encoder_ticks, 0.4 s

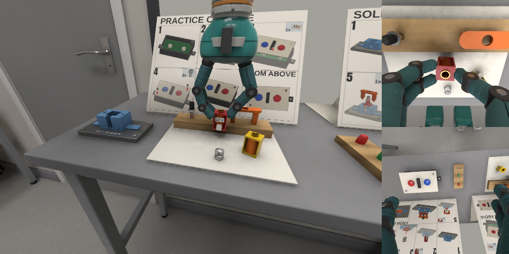R joints 127 85 -74 95 -60 115 136, 402 -309 375, 0 0 -100, 0 100 0, 126, tips 0 -75 146, 12 74 147, -12 74 147. L joints 101 39 -79 91 -86 84 -19, 475 29 69, -1 0 -100, -4 -100 0, 22, tips 0 20 145, 12 -19 146, -12 -19 146. Torso joints 462. Base. Head 14 28. Camera 196 22 177, 86 21 -47, 24 -97 0
3489,3012,1206,3132,1361,3358,3590,126,0,-75,146,12,74,147,-12,74,147,3200,2490,1144,3087,1068,3004,1834,22,0,20,145,12,-19,146,-12,-19,146,462,0,0,2048,2205,2368

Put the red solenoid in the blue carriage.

3487,3011,1205,3132,1361,3356,3591,126,0,-75,146,12,74,147,-12,74,147,3217,2578,1154,3144,1104,3025,1816,7,0,11,142,12,-12,145,-12,-12,145,463,0,0,2048,2205,2368
